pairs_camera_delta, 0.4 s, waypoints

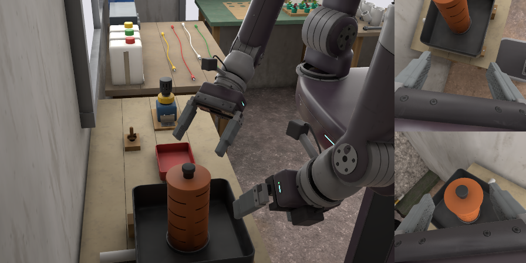R 4 19 845, -46 85 -25, -82 -31 48, 94. L 116 131 684, -41 43 80, 91 13 40, 94. Base. Camera 729, 2 -86 -51

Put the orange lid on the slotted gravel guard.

R: position x=+26 y=-61 z=+7 rotation rx=+0.1 ry=-0.1 rz=-0.1 | L: position x=+0 y=+0 z=+0 rotation rx=-0.1 ry=-0.1 rz=+0.0 | base forward=+0 left=-1 turn_left=+0.0
